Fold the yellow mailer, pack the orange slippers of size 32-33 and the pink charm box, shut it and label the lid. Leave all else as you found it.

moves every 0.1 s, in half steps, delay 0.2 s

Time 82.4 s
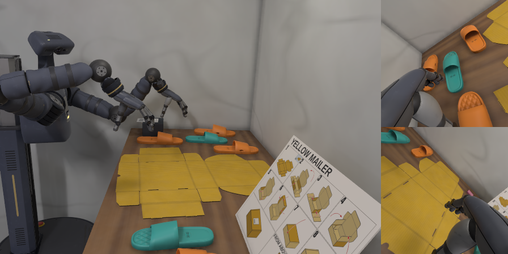C515 R454574517500600500596500527096t515488623i521606624m504606625r487607622l472604602e358539480 L483591638500600500404500473096t515512623i521394624m504394625r487393622l472396602e409599658

hold
R500498500 L500496500
R500490500e500490500 L500490500e500490500
R500480500e500478500 L500480500e500480500
R498470501e500468500 L498470501e500472500
R498462501e500464500 L498462501e500464500
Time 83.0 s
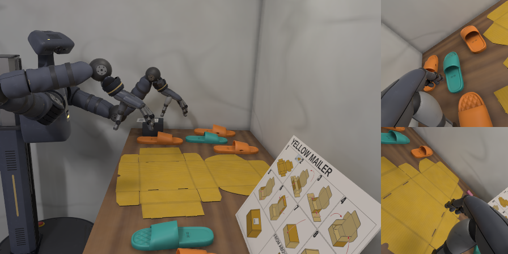C515 R454572517500600500596500527096t515488623i521606624m504606625r487607622l472604602e358539480 L483590638500600500404500473096t515512623i521394624m504394625r487393622l472396602e409598658

R498454501e500460500 L500454500e502456499
R500448500e503458501 L500450500e502452499
R500450500e502458499 L500452500e502454499
R500456500e500458500 L500456500e500456500
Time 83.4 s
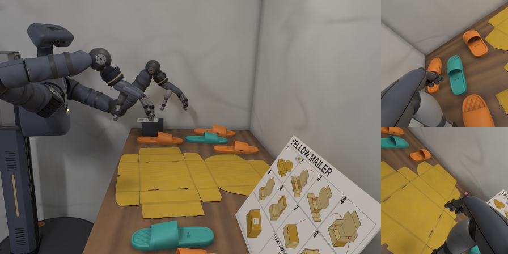C515 R454563517500600500596500527096t515488623i521606624m504606625r487607622l472604602e358531480 L483581638500600500404500473096t515512623i521394624m504394625r487393622l472396602e409590658

R500460500e500458500 L500458500e500460500
R500462500e500460500 L498462501e498462501
R500460500e500458500 L498460501e498460501
R500454500e500456500 L500454500e500456500
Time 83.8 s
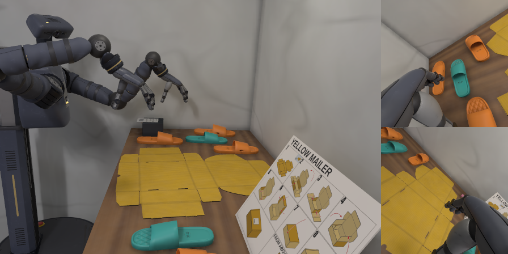C515 R454552517500600500596500527096t515488623i521606624m504606625r487607622l472604602e358520480 L483570638500600500404500473096t515512623i521394624m504394625r487393622l472396602e409578658

R498456501e500458500 L500456500e500456500
R498458501e500458500 L500458500e500458500
R500460500e500458500 L500460500e500460500
R500458500e500458500 L500458500e500458500
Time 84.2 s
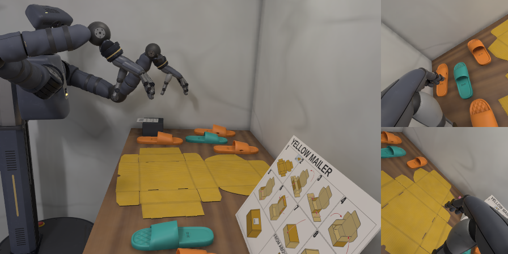C515 R454544517500600500596500527096t515488623i521606624m504606625r487607622l472604602e358513480 L483562638500600500404500473096t515512623i521394624m504394625r487393622l472396602e409571658

R500456500e500456500 L500458500e500458500
R500456500e500456500 L498456501e500458500
R500458500e500458500 L499458503e500458500
R499458503e500458500 L501458502e500458500
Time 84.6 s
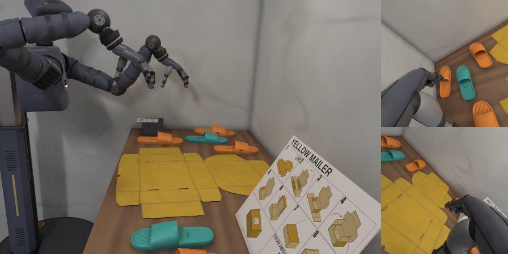C515 R454535517500600500596500527096t515488623i521606624m504606625r487607622l472604602e358504480 L483553638500600500404500473096t515512623i521394624m504394625r487393622l472396602e409562658

R499460503e500458500 L500460500e500460500
R500460500e500460500 L500460500e500460500
R500460500e500460500 L500460500e500460500
R500460500e500460500 L500460500e500460500
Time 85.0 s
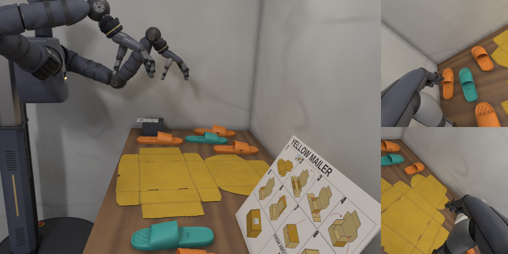C515 R454526517500600500596500527096t515488623i521606624m504606625r487607622l472604602e358494480 L483544638500600500404500473096t515512623i521394624m504394625r487393622l472396602e409553658

R500462500e500460500 L498460501e500462500
R500464500e500462500 L498464501e498464501
R498468501e497462499 L500470500e498466501
R498476501e497468499 L500478500e496474502
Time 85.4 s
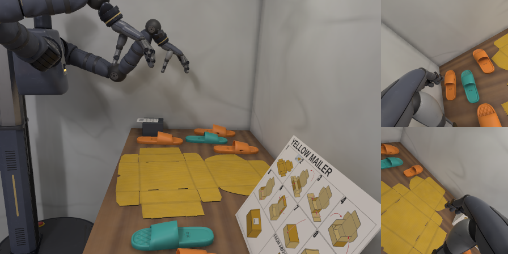C515 R454518517500600500596500527096t515488623i521606624m504606625r487607622l472604602e358486480 L483535638500600500404500473096t515512623i521394624m504394625r487393622l472396602e409544658

R500488500e500482500 L500488500
hold
hold
hold
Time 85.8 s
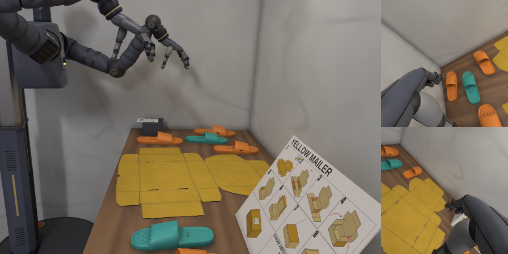C515 R454514517500600500596500527096t515488623i521606624m504606625r487607622l472604602e358479480 L483532638500600500404500473096t515512623i521394624m504394625r487393622l472396602e409539658

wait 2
R498498501 L498498501
Le504492520
Le506488536
hold
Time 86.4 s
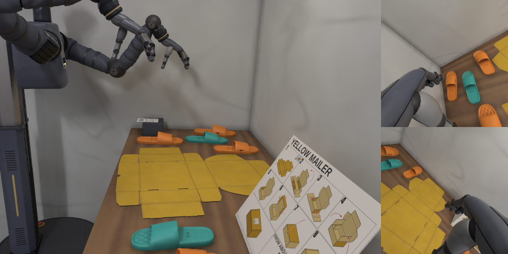C515 R454514517500600500596500527096t515488623i521606624m504606625r487607622l472604602e358479480 L483531638500600500404500473096t515512623i521394624m504394625r487393622l472396602e409538660

hold
hold
hold
B500500499
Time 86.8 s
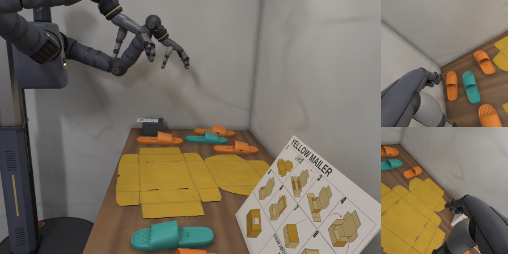C515 R454514517500600500596500527096t515488623i521606624m504606625r487607622l472604602e358480480 L483531638500600500404500473096t515512623i521394624m504394625r487393622l472396602e409537663

B501500494
B502500488
B503500481
B504500475
